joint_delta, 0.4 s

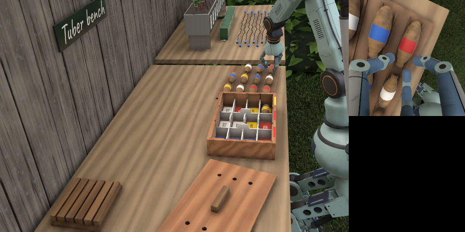R joints 46 12 115 -1 34 137, 284 -358 57, 2 -24 -97, -100 1 -3, 32, tips 0 -34 147, 18 11 147, -15 8 147. Torso joints 156. Base. Camera -30 1434 846, 38 -77 -50, -91 -40 -9

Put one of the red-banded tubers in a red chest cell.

R502512512506472494499t500500500i500500500m500500500 B500500500
